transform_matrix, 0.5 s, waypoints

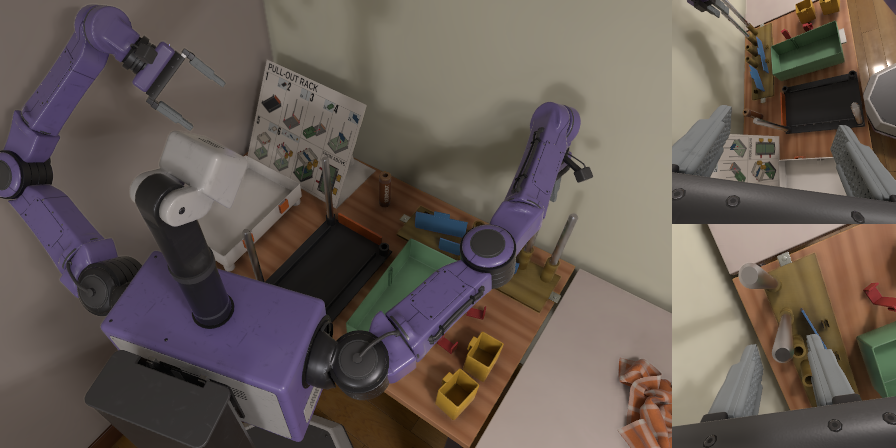R 621 -494 259, -8 -14 -99, -88 47 0, 43. L 402 188 548, 12 -70 -71, -73 42 -54, 94. Base. Camera -278 -378 1186, 58 26 -77, 35 -94 -5
right matrix: -0.463 -0.883 -0.077 0.621 -0.872 0.470 -0.140 -0.494 0.160 0.002 -0.987 0.259; gripper: 0.043
left matrix: -0.671 -0.732 0.118 0.402 -0.582 0.421 -0.696 0.188 0.460 -0.536 -0.708 0.548; gripper: 0.094
base: 0.000 0.000 0.000

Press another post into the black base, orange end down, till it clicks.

right matrix: -0.465 -0.883 -0.070 0.616 -0.871 0.470 -0.143 -0.505 0.159 -0.005 -0.987 0.189
left matrix: -0.671 -0.732 0.118 0.403 -0.582 0.421 -0.696 0.188 0.459 -0.536 -0.708 0.547
